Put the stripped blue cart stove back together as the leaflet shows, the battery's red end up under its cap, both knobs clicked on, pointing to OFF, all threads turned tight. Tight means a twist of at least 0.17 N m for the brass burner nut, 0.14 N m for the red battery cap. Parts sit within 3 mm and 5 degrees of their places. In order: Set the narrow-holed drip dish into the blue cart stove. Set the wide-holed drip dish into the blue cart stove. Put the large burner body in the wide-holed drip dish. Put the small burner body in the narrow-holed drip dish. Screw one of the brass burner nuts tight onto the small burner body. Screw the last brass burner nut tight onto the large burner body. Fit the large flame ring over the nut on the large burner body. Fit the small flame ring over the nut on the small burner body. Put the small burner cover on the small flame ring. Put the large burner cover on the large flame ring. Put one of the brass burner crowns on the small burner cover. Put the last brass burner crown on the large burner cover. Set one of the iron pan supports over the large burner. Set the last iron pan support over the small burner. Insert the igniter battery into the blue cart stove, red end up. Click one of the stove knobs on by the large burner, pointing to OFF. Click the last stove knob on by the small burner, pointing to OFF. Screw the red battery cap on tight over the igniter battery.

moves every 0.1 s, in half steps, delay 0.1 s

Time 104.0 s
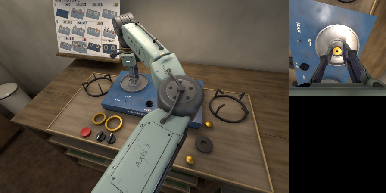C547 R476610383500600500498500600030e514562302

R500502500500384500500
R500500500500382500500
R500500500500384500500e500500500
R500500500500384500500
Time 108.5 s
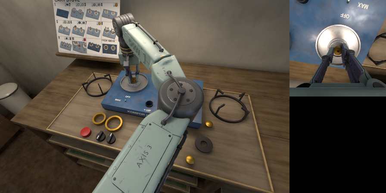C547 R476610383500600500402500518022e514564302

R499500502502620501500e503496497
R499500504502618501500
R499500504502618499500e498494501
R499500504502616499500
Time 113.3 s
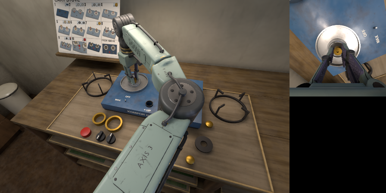C547 R476610382500600500420500440022e514564302

R499500504502620499500
R499500504502616499500e500496500
R499500504502616499500
R501500504502618499500
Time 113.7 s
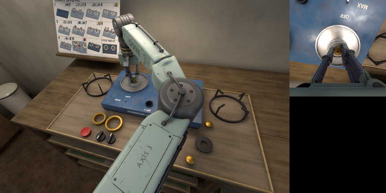C547 R476610382500600499402500519022e514564302

R501500504502618499500e500494500
R501500504500616500500
R501500504500616500500e498494501
R501500504500616500500
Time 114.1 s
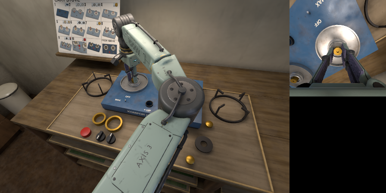C547 R476610383500600500448500586022e514563302

R501498504500616500500e499494498
R503498503500602500500
R503498503500584500500
R502498501500550500500e500496500
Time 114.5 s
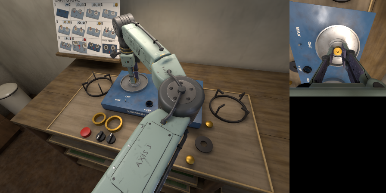C547 R476610383500600500525500597022e514562302

hold
hold
hold
R502498501500470500510
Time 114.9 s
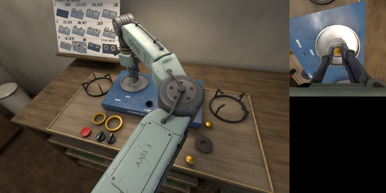C547 R476610383500600500545500589022e514562302

R502498501500438500508
R502500501500410500500e498498501
R500502500500398500500
R500500500502388499500
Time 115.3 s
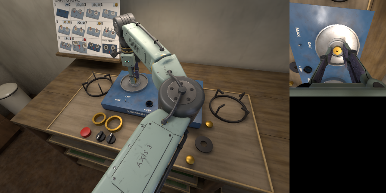C547 R476610383500600500511500599030e514562302

R498500501500390500500e500504500
R500500500499388498500
R500500500499388498500
R500502500500386500500e500502500
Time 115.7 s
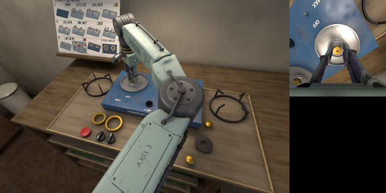C547 R476610383500600500437500578030e514563302

R500500500500388500500
R500500500500390500500
R500500500500392500500e499502502
R501500502500402500500
